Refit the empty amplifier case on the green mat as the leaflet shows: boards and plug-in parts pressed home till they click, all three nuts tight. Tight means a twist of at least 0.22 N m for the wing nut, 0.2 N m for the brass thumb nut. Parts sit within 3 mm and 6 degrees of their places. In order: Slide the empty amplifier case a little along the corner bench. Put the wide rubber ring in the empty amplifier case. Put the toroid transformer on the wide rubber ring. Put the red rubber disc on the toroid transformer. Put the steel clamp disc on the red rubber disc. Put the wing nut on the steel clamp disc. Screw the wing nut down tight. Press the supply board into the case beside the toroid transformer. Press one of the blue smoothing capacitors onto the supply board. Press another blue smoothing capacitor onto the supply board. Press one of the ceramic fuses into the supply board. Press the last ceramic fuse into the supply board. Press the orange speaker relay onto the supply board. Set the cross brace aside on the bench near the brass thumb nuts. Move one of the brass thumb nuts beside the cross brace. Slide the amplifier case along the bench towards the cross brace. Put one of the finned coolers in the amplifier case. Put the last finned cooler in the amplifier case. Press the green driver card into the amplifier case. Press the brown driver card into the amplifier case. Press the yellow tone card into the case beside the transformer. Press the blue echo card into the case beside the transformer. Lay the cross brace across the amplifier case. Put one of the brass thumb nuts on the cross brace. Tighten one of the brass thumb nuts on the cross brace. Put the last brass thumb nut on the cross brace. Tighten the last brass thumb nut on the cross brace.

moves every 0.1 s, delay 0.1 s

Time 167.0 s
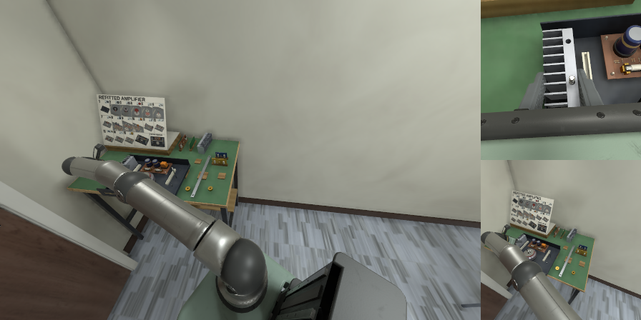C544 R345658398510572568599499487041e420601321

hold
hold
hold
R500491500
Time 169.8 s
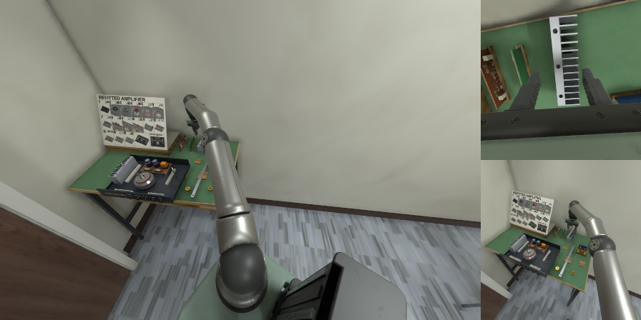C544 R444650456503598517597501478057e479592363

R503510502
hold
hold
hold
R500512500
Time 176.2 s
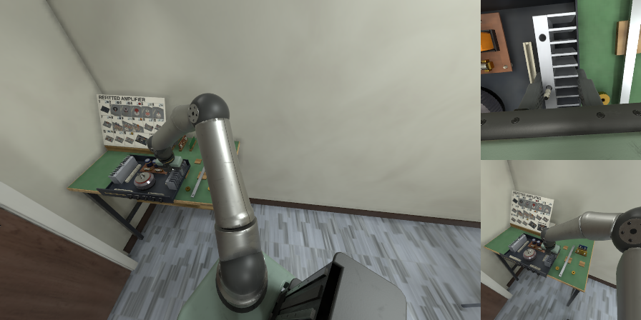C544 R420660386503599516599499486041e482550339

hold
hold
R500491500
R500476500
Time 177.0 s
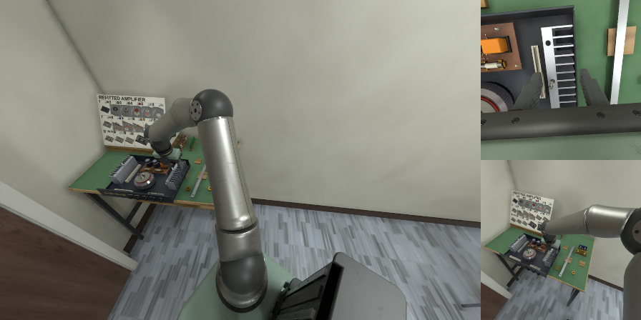C544 R420647390503598518599500487051e485547337

R502499549504500499500
R502500552505500499500
R502500551505499500500e496524520
R502500551505499500500e496526520
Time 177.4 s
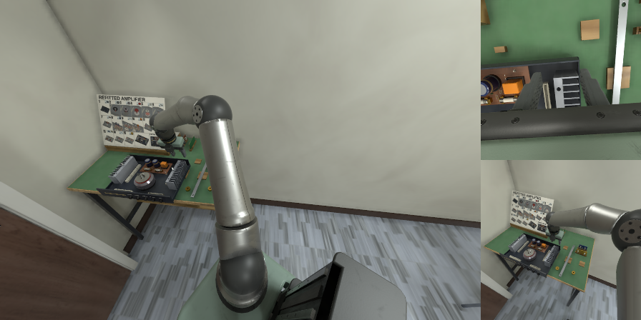C544 R421646412504597523599499487051e483556345

R502500551505500500500e493527519
R501500551505500500500
R502500552505500499500
R501500552505500500500
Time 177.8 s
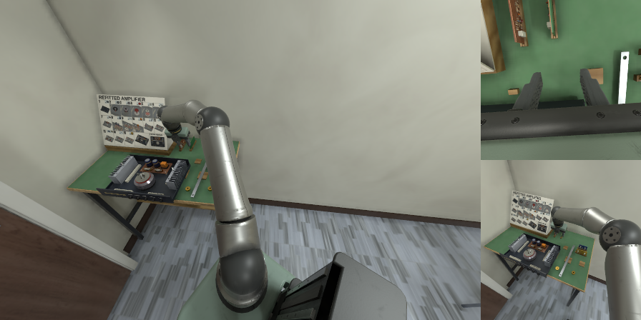C544 R422646434504595529599500487051e478570354

R501502550505500500500
R501507547505500500500
R500515536504500500500
R501523521
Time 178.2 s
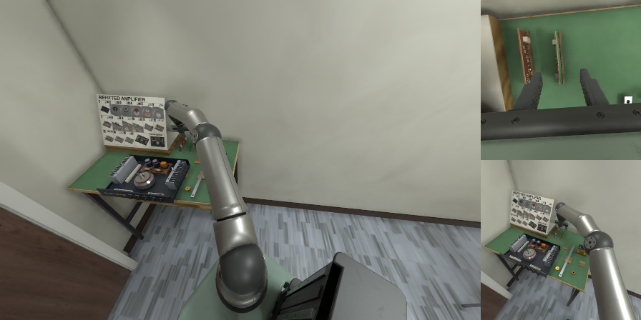C544 R423648455504594535599500487051e469590359

R500520509502499500500
R499510503
R499501501501500500500
hold
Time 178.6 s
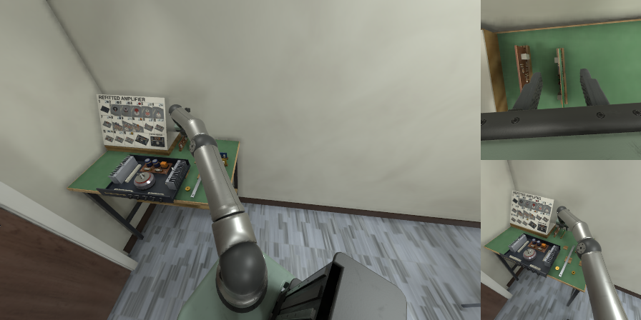C544 R423654459504593537599500488051e468595360

hold
R500509498500500500468
R500519497
R500521498
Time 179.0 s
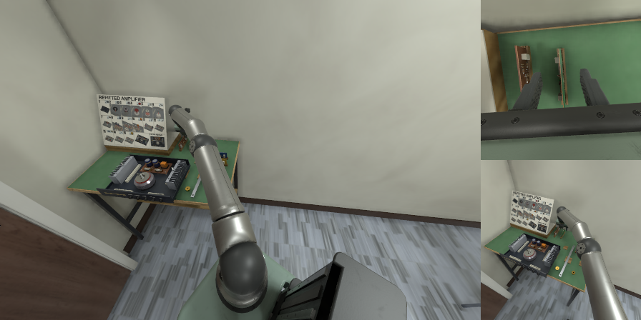C544 R423656459504593537599500487049e468595360

R499518499500501500500
R500511500
hold
hold
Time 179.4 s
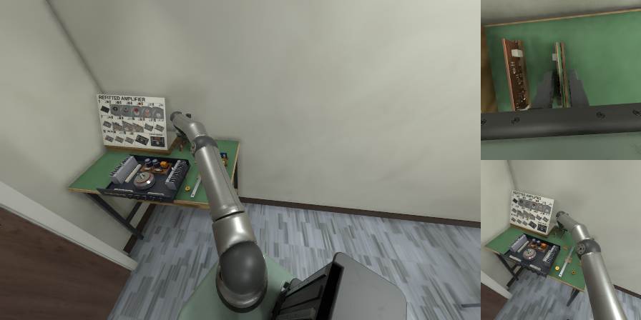C544 R423664458505593537599500487019e469597361

hold
R499500500500500500481
hold
hold
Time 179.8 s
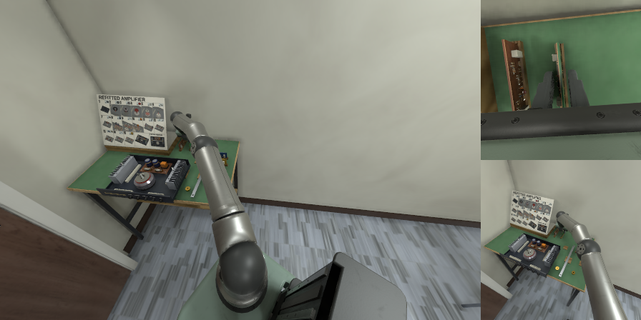C544 R423663458505593537599500487002e468597361

hold
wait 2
R500498500
R500486500
R500472500
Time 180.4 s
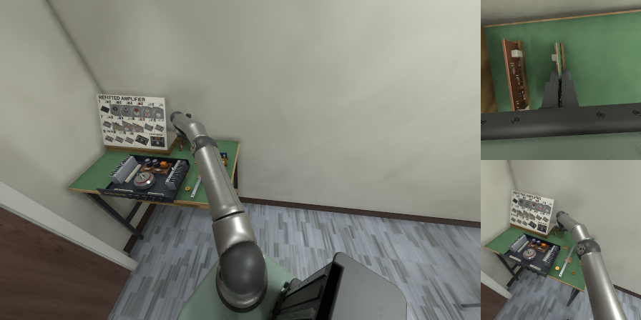C544 R423663458505593537599500487002e469597361

R499465499
R499467496
R496475482
R494483467e520451489
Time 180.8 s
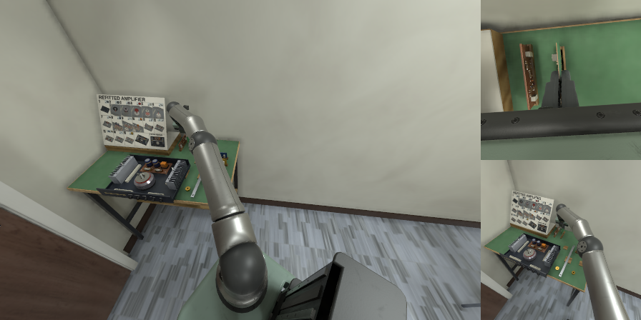C544 R422649456505593537599500487002e468591359

R492490455e520449485
R491497449e514454481
R491500446499500499500e508460479
R491500445e504465478
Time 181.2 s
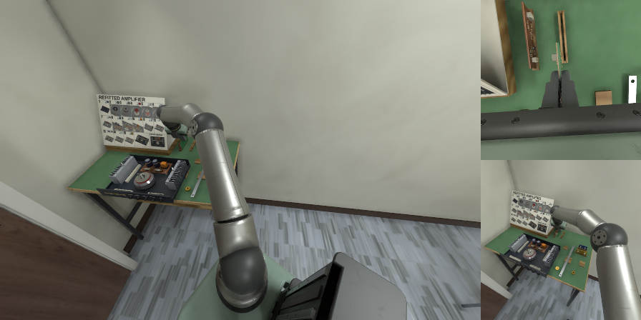C544 R418645433505593538599500487002e477565350

R490500445e501469477
R489501446e499473477
R489500447e497475477
R490501447e496478477
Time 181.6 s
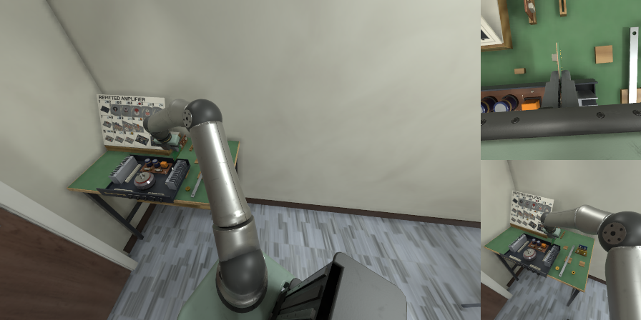C544 R413645410505593537599500487002e476552339

R490503447e494482478
R491507451e493486481
R493516465e491495491
R496526481500501499500e489505501
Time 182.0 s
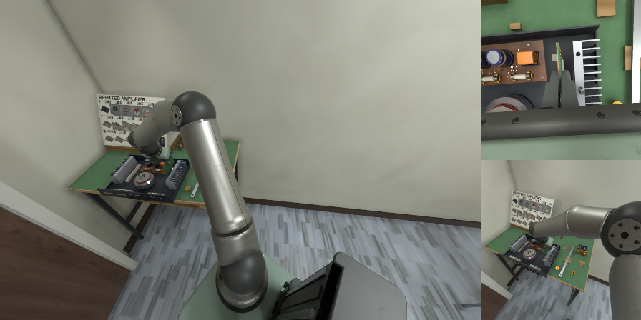C544 R409649390505593537599500487002e474546332

R499521493e492507504
Re497502501
hold
R500500500
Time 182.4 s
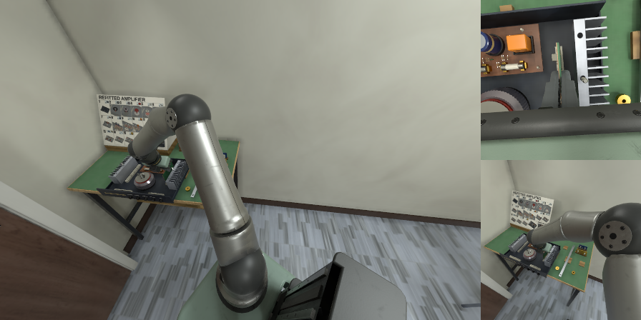C544 R409654388506593537599499486002e471548333

R500501500
R499504500499499501500
R499507501
R500508501
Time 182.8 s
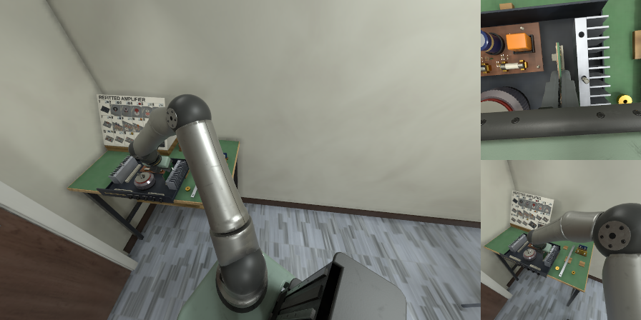C544 R409655387505593536599499487002e471548333

R500508500
R500509500
R500509501
R500508501
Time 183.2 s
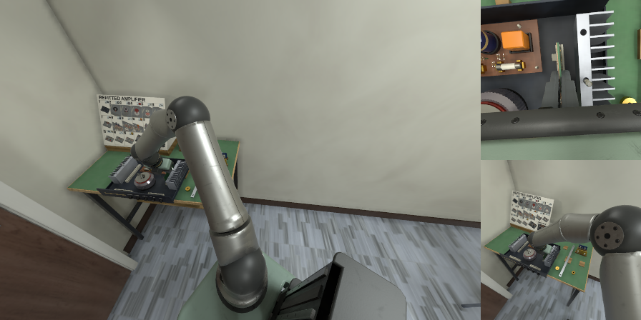C544 R409658388505593537599499487002e470549334

hold
hold
R500505501
R500503501
R500502500
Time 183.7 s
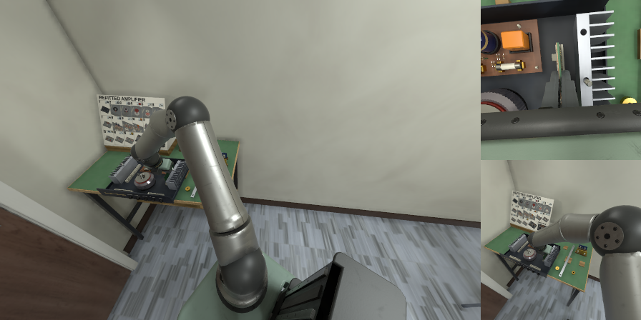C544 R409658388505593537599500487002e470549334

hold
hold
R500502500500500500515
R500502500500500500508
hold
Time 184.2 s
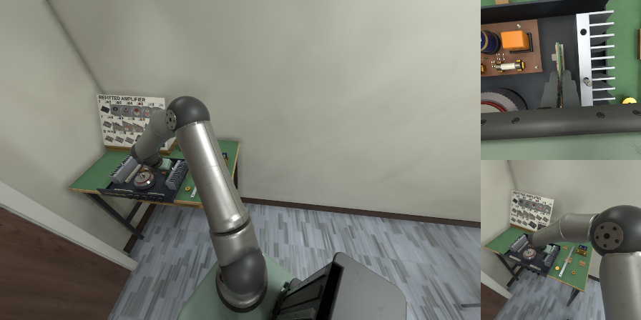C544 R409659388506593536599499486013e470549334

hold
R499492501
R500476503
R500472515501500500500
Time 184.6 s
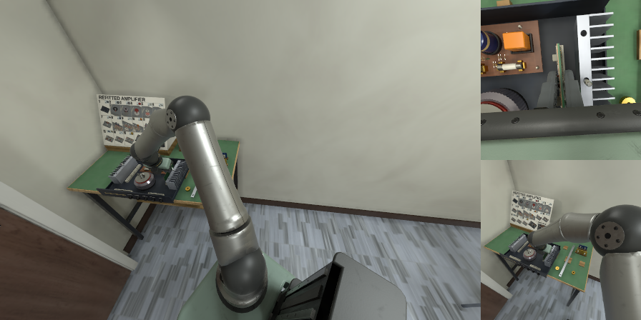C544 R409656388505593536599499487010e471549334

R498483535503500500500
R497495548504500500500
R497499553504500500500
R497499553504500500500
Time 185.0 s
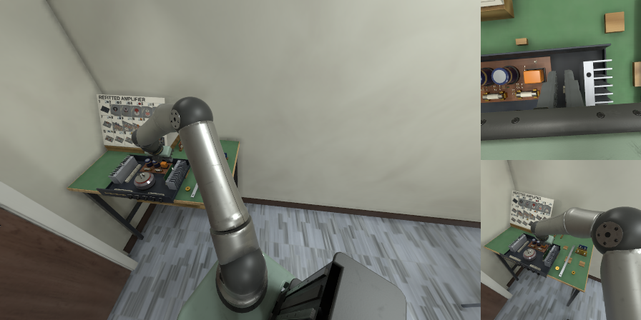C544 R408649407506591541599500487010e471553339

R497500553505500499500
R497500554505499499500
R497500554505499500500
R497499553505500500500
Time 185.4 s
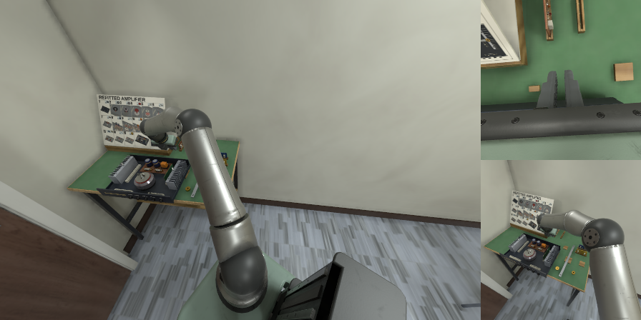C544 R407649427506589546599499487010e468563345

R496499553505500500500
R497504545505499500500
R499512531
R498512517503500500500
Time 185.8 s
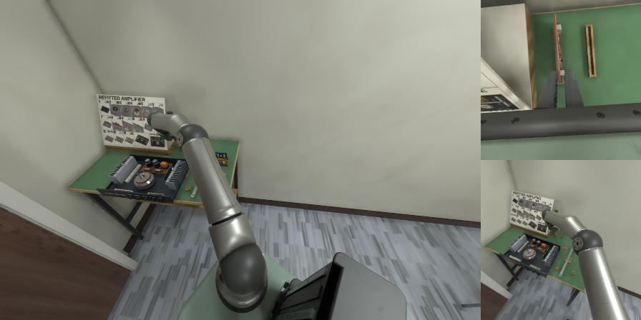C544 R406651448507586551599500488010e463579352

hold
hold
hold
hold
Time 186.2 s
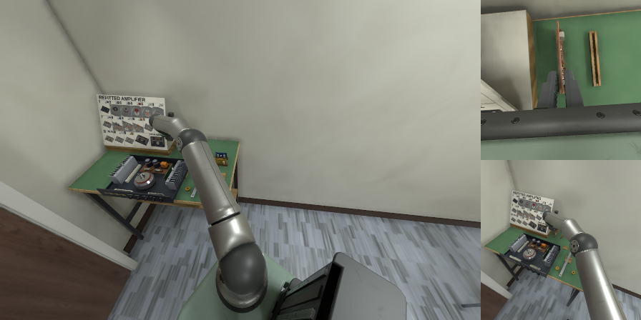C544 R406653451507585552599500487010e461585354

R501500500500500500509
hold
hold
hold
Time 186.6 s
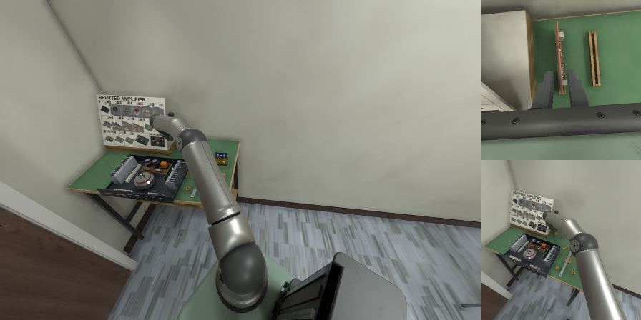C544 R406653451507585552599500487019e461584354

R499505500
R499512500
R499517501
R500516501
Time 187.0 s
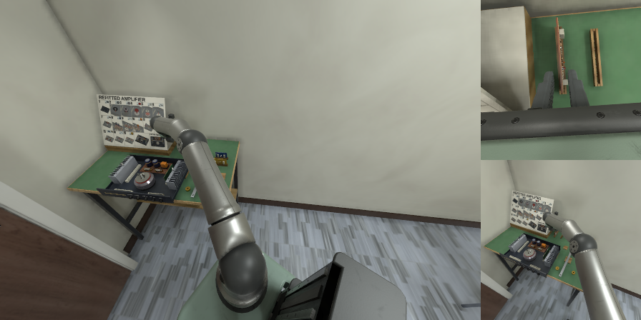C544 R406657451507585552599500487019e461586354

R500512500e502506503
hold
hold
hold
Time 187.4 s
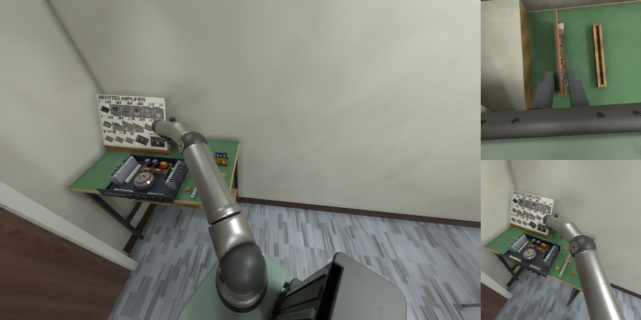C544 R406661451507585552599500487019e461588355

hold
R500500500500500500481
hold
hold
hold
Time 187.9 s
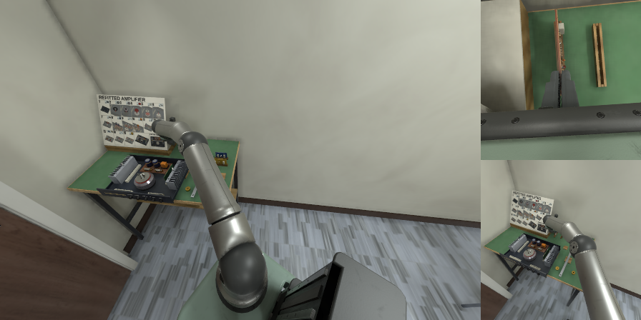C544 R406661451507585552599500487002e461588355

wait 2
R500493500
R500480500
R500470500
R500467500
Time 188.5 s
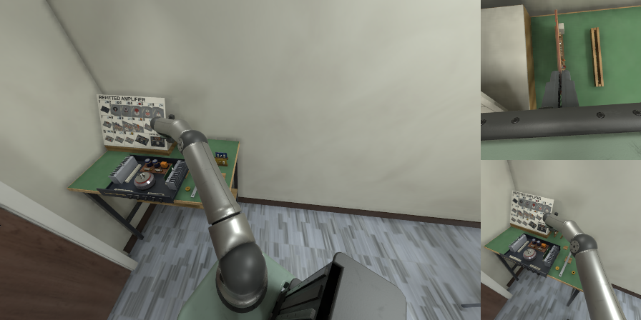C544 R406653451507585552599500487002e462585354

R500467500
R499467498
R495471489
R490479473
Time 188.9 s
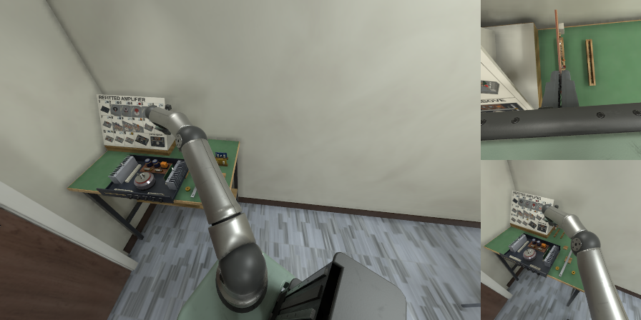C544 R405639449507585552599500487002e462579352

R485488461
R482495454
R480500452499501500500e498476483
R479500452e496481483
